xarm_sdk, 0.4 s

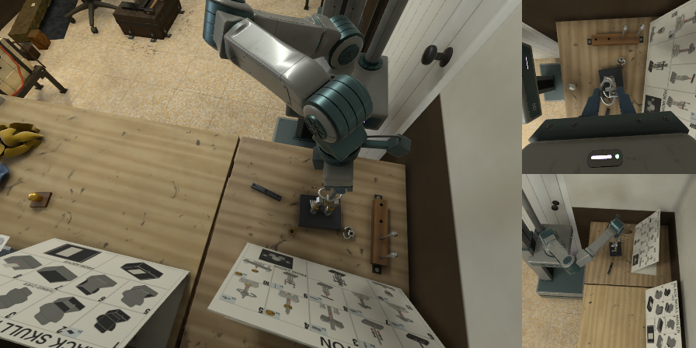R 530 34 1054, -1 29 -96, 100 5 0, 31. Base. Camera 760 -78 1526, -40 -11 -91, -21 98 -2
arm.set_servo_cartesian([530.0, 34.0, 1053.8, 179.8, -16.6, 92.7])
arm.set_gripper_position(242)
base.move(0.0, 0.0, 0.0)

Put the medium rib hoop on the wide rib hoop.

arm.set_servo_cartesian([531.7, 29.8, 1045.7, 179.8, -16.6, 95.7])
arm.set_gripper_position(168)
base.move(-0.1, 0.0, 0.0)
